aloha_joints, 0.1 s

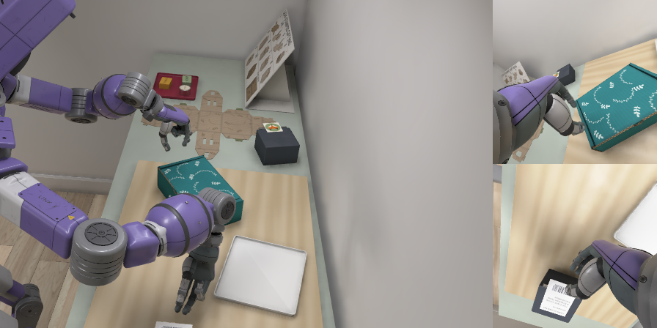R joints 100 61 -84 87 70 -111 -25, 398 -448 108, -60 -71 -37, 24 28 -93, 30, tips 15 24 124, 24 69 125, 6 69 125, -10 40 66. L joints 80 17 -48 110 21 -110 57, 540 43 174, 5 0 -100, -99 -12 -5, 22, tips 15 -21 125, 15 -73 126, 6 -43 74, -10 -40 66. Torso joints 445. Base. Camera 129 -1167 1038, 38 72 -58, 91 -40 10
[1.395, 0.297, -0.832, 1.915, 0.372, -1.922, 1.002, 0.23, 0.015, -0.021, 0.125, 0.015, -0.073, 0.126, 0.006, -0.043, 0.074, -0.010, -0.040, 0.066, 1.738, 1.062, -1.469, 1.526, 1.228, -1.943, -0.433, 0.31, 0.015, 0.024, 0.124, 0.024, 0.069, 0.125, 0.006, 0.069, 0.125, -0.010, 0.040, 0.066, 0.445, 0.000, 0.000, 0.000]

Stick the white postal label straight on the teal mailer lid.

[1.402, 0.309, -0.809, 1.908, 0.391, -1.939, 0.997, 0.22, 0.015, -0.021, 0.124, 0.015, -0.073, 0.125, 0.006, -0.043, 0.074, -0.010, -0.040, 0.066, 1.743, 1.073, -1.549, 1.513, 1.208, -1.921, -0.439, 0.32, 0.015, 0.024, 0.124, 0.024, 0.069, 0.125, 0.006, 0.069, 0.125, -0.010, 0.040, 0.066, 0.445, 0.000, 0.000, 0.000]
